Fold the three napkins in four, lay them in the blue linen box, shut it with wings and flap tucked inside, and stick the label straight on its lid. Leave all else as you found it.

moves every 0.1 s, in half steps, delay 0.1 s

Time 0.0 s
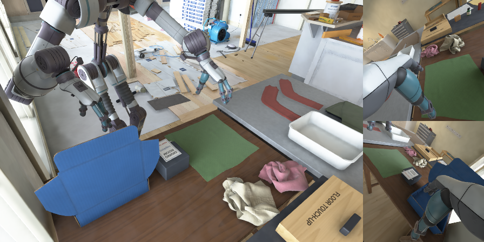C538 R418631419500600499584499446119t521486652i530630654m506630655e311636479 L538630467500600500416500554119t521514652i530370654m506370654e522617590

hold
B504501497
B513503488
B526505476
B540507464
B551509455
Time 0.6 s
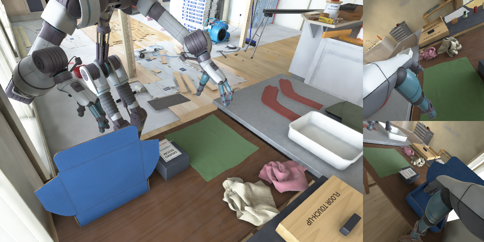C538 R416630416501600499582499443119t521486652i530630654m506630655e312636480 L538629459501600499418501558119t521514652i530370654m506370654e526617584

B560511447
B566511442
B568511440
B567511441
B563511444
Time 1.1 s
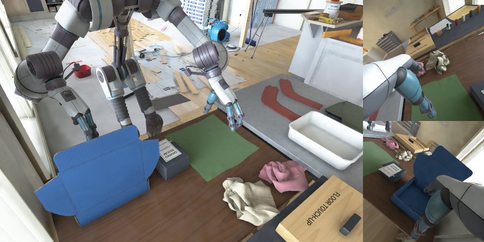C538 R413630400500600499570499428119t521486652i530630654m506630655e321636483 L541630419500600500431500572119t521514652i530370654m506370654e551617547

B556510450
B546508458
B534506469
B521504480
hold
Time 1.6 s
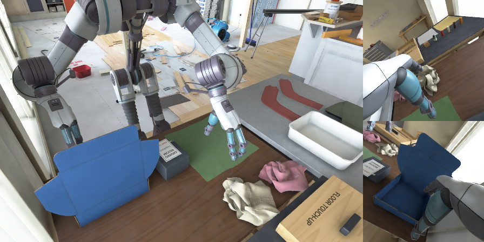C538 R408631388500600499558500419119t521486652i530630654m506630655e330636484 L537631387500600500442500582119t521514652i530370654m506370654e567617510

hold
hold
hold
hold
hold
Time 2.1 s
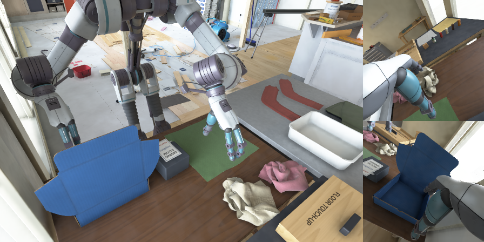C538 R407630389500600499558499418119t521486652i530630654m506630655e331636485 L536630387500600500443500582119t521514652i530370654m506370654e568617507

hold
hold
hold
hold
R523500515t500501500i500499500m500499500 L514500511t500499500i500501500m500501500
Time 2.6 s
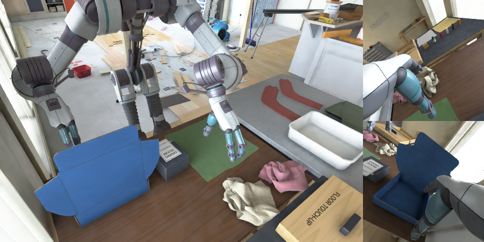C538 R407630389500600499558499418119t521486652i530630654m506630655e331636484 L536630387500600500443500582119t521514652i530370654m506370654e568617507

R546500531t500504501i500496501m500496500 L526502522t500496501i500504501m500504500
R561500540t500507501i500493501m500493500 L536502531t500493501i500507501m500508500
R563500539t500509501i500491501m500490500 L536502533t500491501i500509501m500510500
R562502536t500510500i500490500m500489500 L534500530t500490500i500510500m500511500
R562502534t500511500i500490500m500489500 L532502530t500489500i500510500m500511500
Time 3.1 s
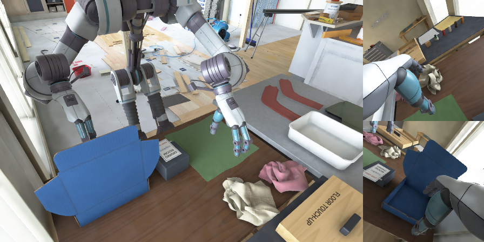C538 R419631396500600499558499418105t522495653i530620655m506621654e333638483 L543630393500600499443500582105t522505653i530380655m506379654e572618512

R564502533t500511500i500490500m500489500 L532502530t500489500i500510500m500511500
R566502533t500511500i500490500m500489500e532516474 L534504530t500489500i500510500m500511500e525498536
R569502532t500511500i500489500m500489500 L534504530t500489500i500511500m500511500e525496534
R569504530t500511500i500490500m500489500 L536506533t500489500i500510500m500511500
R570504528502500498500t500511500i500489500m500489500 L536506533t500489500i500511500m500511500
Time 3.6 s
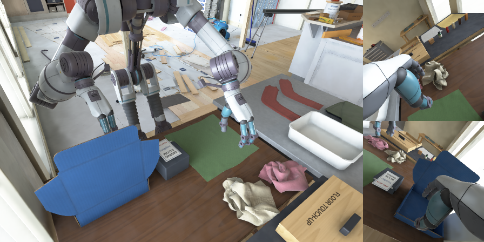C538 R436631404500600499557499418072t522512653i530604655m506604654e339641477 L551631400500600500443501582071t522488653i530396655m506396654e578618521

R572506526t500510500i500489500m500489500 L536504533t500490500i500511500m500511500
R574506525t500509500i500489500m500489500 L536504533t500491500i500511500m500510500
R574508525t500508500i500495500m500495500 L536510533t500492500i500505500m500505500
R574506525t500502500i500496500m500496500 L536508533t500498500i500504500m500504500
R574506525t500502500 L536508533t500498500
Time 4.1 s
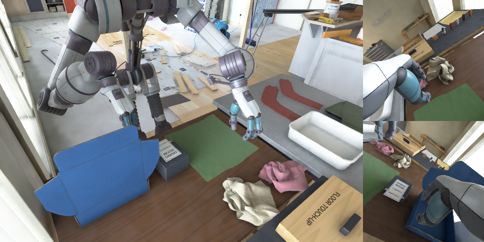C538 R454633410500600500557500418043t522526653i530590655m506590655e351645468 L560633408500600500443500582043t522474653i530410655m506410654e583619531

R575506523i500497500 L533508534i500503500
R574506519t500506499i500495499m500497499 L531510534t500494499i500505499m500503499e519494541
R577508515t500502500i500500499m499500500 L534510532t500498500i500500499m499500500
R579508512i500502500m500501500 L534510532i500498500m500499500
R587512507 L534514532
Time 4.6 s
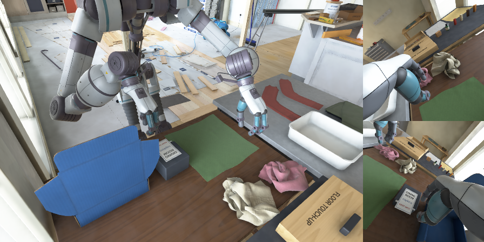C538 R473635415500600500557500418037t522529653i530586654m505587654e368650461 L569635416500600500443501582037t522471653i530414654m506413654e587618542

R593512498500500500500 L531514534
R598514491 L531518534
R599516487 L532520532
R600520483 L532524532
R597522479 L530524531
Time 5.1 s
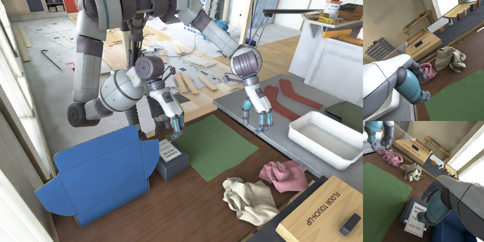C538 R496638413500600500557500418040t521528653i530588655m506589654e390653455 L577639424500600500443500582039t522472653i530412655m506412654e590618553

R592522475 L526526528
R586524474 L523530526
R576524472 L521530523
R566526472 L518530522e505496532
R554528471 L516530520
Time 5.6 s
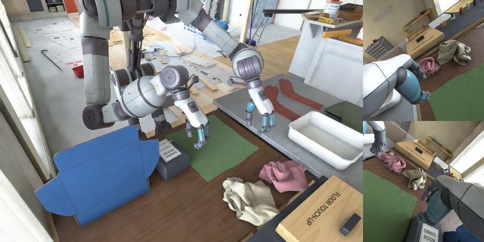C538 R518644407499600500557501418040t521528653i530588655m506589654e409653452 L583646431500600500443500582039t522472653i530412655m506412654e591619563

R543530473 L513530515
R528534474 L511536515
R520536476 L510536512
R515544477 L508542510
R513554480 L506548510
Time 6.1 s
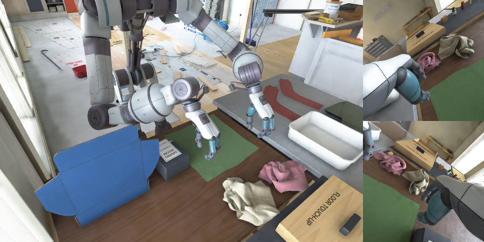C538 R527652400500600500557500418040t521528653i530588655m506589654e415652451 L586654435500600500443500582039t522472653i530412655m506412654e591619569

R510562482 L505554507
R510566484 L505556507
R508570483 L503562507
R505566485 L503558505
R502544490 L502538502e495506505
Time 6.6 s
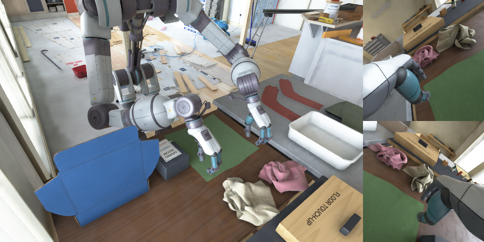C538 R530668396500600500557500418040t521528653i530588655m506589654e414654454 L588668436500600500443500582039t522472653i530412655m506412654e588623573

hold
hold
L498500502
hold
L500500500
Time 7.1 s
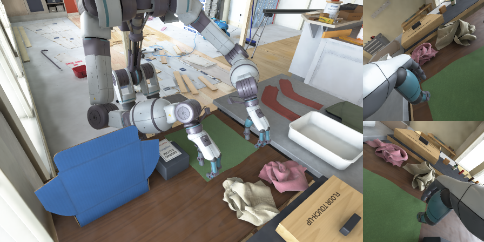C538 R530672395500600500557500418040t521528653i530588655m506589654e413655456 L588672437500600500443500582039t522472653i530412655m506412654e588624574

R500502500 L500502498
R500510498 L500510498
R498520498 L500520500502500500500
R498526498 L500526500
R498526498 L500526500
R500518498
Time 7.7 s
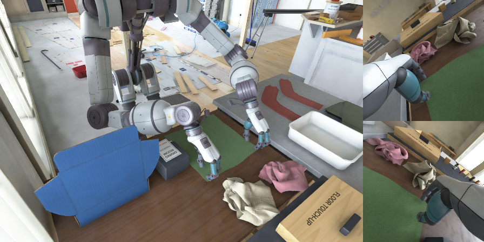C538 R530675394500600500557500418040t521528653i530588655m506589654e412655457 L588675436500600500443500582039t522472653i530412655m506412654e587625573

Re495496495 L500506500
hold
hold
hold
hold
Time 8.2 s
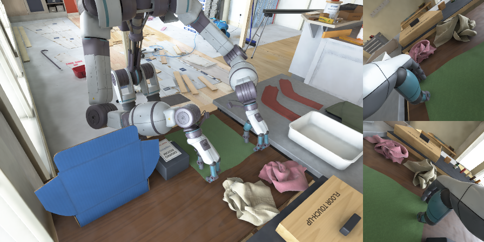C538 R530677394500600500557499418040t521528653i530588655m506588654e411655456 L588677436500600500443500582040t522472653i530412655m506412654e586626573

L500502500
Rm500499500 L500504500
hold
R500504500i501500500
Rt500499500 L500506500i501501500
R500506500
Rm500501500
Ri500501500
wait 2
R500504498t500503500i500497500m500497500 Lt500496500i500504500m500503500
Rt500504500i500496500m500496500 Lt500495500i500505500m500505500
Rm500496500
Rt500504500i500496500m500496500 Lt500496500i500505500m500505500
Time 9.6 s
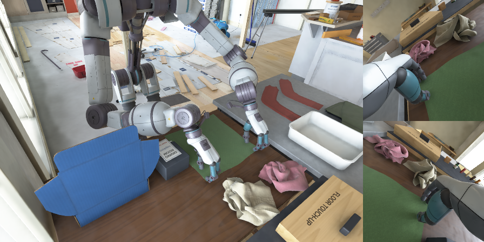C538 R530677394500600500557500418036t522530653i530586654m506586654e411655456 L588677436500600500443500582034t522469653i530414655m506414654e586626574

R500506500t500504500i500496500m500496500 Lt500496500i500505500m500505500
Rt500504500i500496500m500496500 Lt500496500i500505500m500505500
R500504500t500504500i500496500m500496500 Lt500496500i500505500m500505500
Rt500505500i500496500m500496500 Lt500496500i500505500m500505500
Ri500496500m500496500 Lt499495500i500505500m500505500
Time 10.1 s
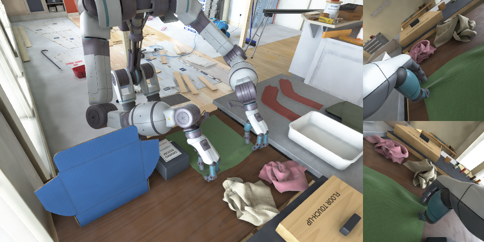C538 R530677394500600500557500418026t522534653i530581654m506580654e411655456 L588677436500600500443500582022t522464653i530421655m506422654e586626574

Rt500505500i500496500m500496500 Lt499495500i500506500m500505500
Rt500505500i500496500m500496500 Lt500495500i500506500m500505500
R500506498t500505500i500496500m500496500 Lt500495500i500506500m500505500
Rt500506500i500495500m500496500 Lt500495500i500506500m500505500
Rt500506499i500495500m500496500 Lt500495500i500506500m500505500
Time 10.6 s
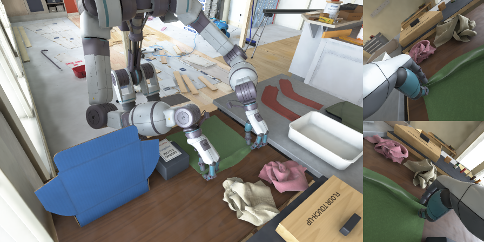C538 R530677394500600500557500418015t522539654i530575654m506574654e411655456 L588677436500600500443500582008t522458654i530429655m506429655e586626573

Rt500507499i500495500m500496500 Lt500494500i500506500m500505500
Rt500506499i500495500m500496500 Lt500494500i500507500m500505500
R500504500t500505500i500495500m500495500 L500508500t500494500i500506499m500505500
R500506500t500501500m500495500 Lt500492499
Ri500499499m500495500 L500506500t500489496i499508497m500503498
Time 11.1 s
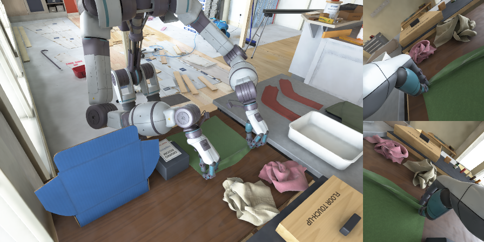C538 R530677394500600500557500418005t522543654i530570655m506568654e411655456 L588677436500600500443500582000t522452654i531436656m506436655e586626573

Rm500495500 Lt502476491i498516494m500507496
Rt500509498i499493498m500499499 Lt504464484i498524489m501511494
R500506500t502522493i499484495m500496497 Lt505462483i498527488m501512494
R500504500t504534487i499477491m501493495
Rt505537484i499474488m501491495 L500506500m501508495
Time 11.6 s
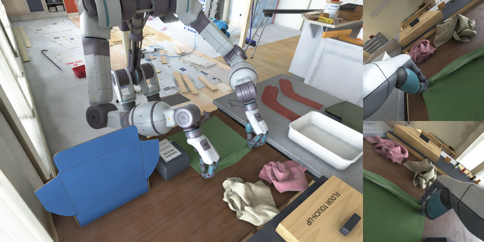C538 R530677394500600500557500418001t520544654i530569655m506563654e411655456 L587677436500600500443500582000t520447653i530438655m506441653e586626573

R500504500
Ri496479490m500490495
hold
R500506498 Lm500509495
Ri498478489m501490495
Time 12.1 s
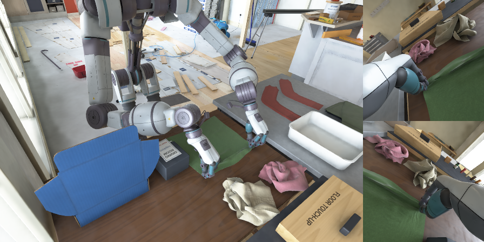C538 R530677394500600500557500418000t521550652i530564654m506562653e411655456 L588677436500600500443500582000t520447653i531438655m507441653e586626573

Rt505532485 L500508500
hold
Ri497479490
L500506500
hold
R498508498i499478489
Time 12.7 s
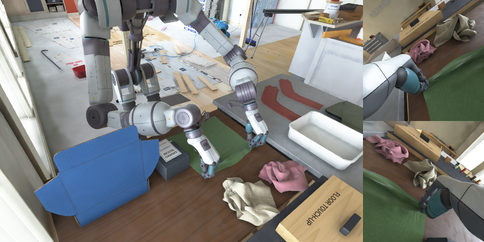C538 R530677394500600500557500418000t520550652i529564654m505562653e411655456 L587677436500600500443500582000t520447653i531438655m507441653e586626573

R498506498
hold
L500508498
hold
L500506500
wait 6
R495496505 L497494503498500498500
R490482510498500500500 L494482509497498497500
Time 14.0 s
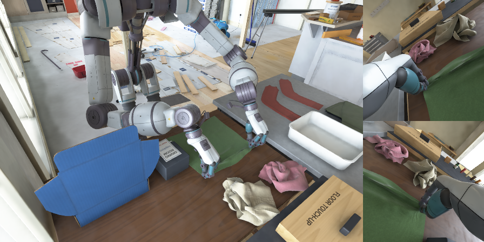C538 R530677394500600500557500418000t521550652i530564654m505562653e411655456 L587677436500600500443500582000t520447653i531438655m507441653e586626573

R484470515495500497500 L491470512495498495500
R483464519493500496500 L490464516493500494500
R480464524493500496500 L485462519493502494500
R480460526493500496500 L483460523493500496500
R477456532491500494500 L479456528491500494500
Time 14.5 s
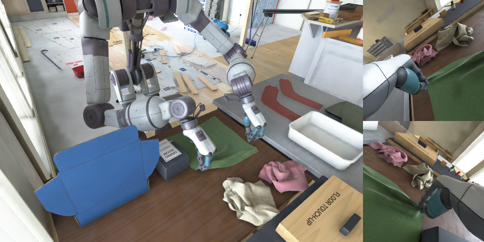C538 R526669399503600495557494418000t521550652i530564654m505562653e407656458 L585669440504600495443507582000t520447653i531438655m507441653e587625578

R473452537489500493500 L474452533490500492500t501502500i499498500m499495501
R470448542490500492500 L470448541488500491500
R468448544488500491500 L467448546488500491500i500498500e507482553
R467460548488500491500 L464460549488500491500t501495498i500504498m499499501e503482558
R466474550486500491500 L462476551488500491500t502491497i500506498m500502500e497488559
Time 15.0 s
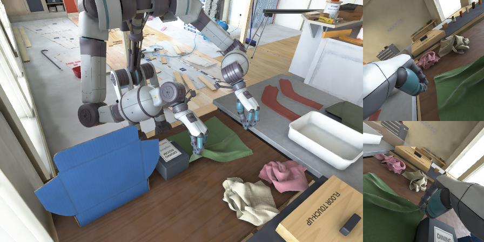C538 R519656408510598485556482419000t521550652i530564654m505562653e399658463 L578656449511598485444519580000t520449653i530435655m506436654e588622589

R464488551488500491500e441506534 L462492551488500491500t501495498i500504498m500501499
R462498551487500493500 L464500551488500491500t501499500i500501500m500499500
R465500547487500493500 L465500547488500491500m500499500
R467504546489500493500 L465502545490500492500t501499499i500502499
R470504542492500492500 L470504542492500492500t501499499i500502499
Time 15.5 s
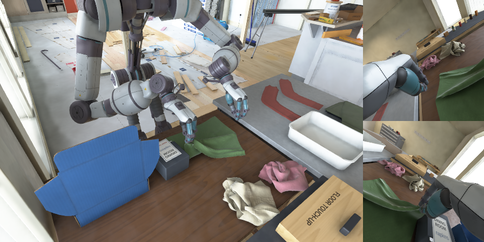C538 R511654420518595474555468422000t521550652i530564654m505562653e385659472 L570654461519595474446532577000t520448653i531435655m506436654e585620604

R473504539491500494500 L473504539491500494500m500501500
R476502536491500494500 L476502536491500494500t501498499
R478502532493500496500 L477502532493500494500e493490533
R485502519 L485502519e498492518
R494500507498500500500 L494502507
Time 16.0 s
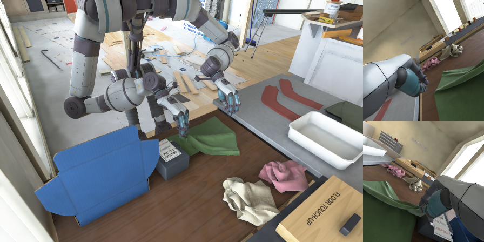C538 R505654429523592467553460425000t521550652i530563654m505562653e373660482 L564654470524591467448541575000t520449652i531435655m506437654e582618615

hold
hold
hold
hold
L503502488503506503500
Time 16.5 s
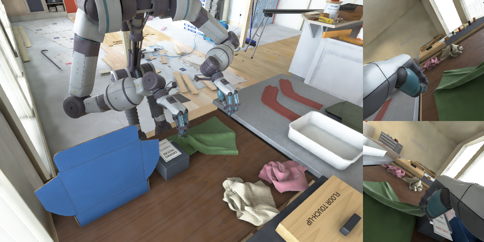C538 R505654430523592467553460425000t521550652i530563654m505562653e372660483 L563654471524591467447541575000t520449652i531435655m506437654e582618616

L508502475507512504500t501503500i500497500m500495500
L512500464509516504500t501515502i501484502m500486502
L513500460511518507500t501525501i500477501m500481501
L513500452513522507500t500523501i499481500m500479500
L513498443516524510500i499487498m500485499
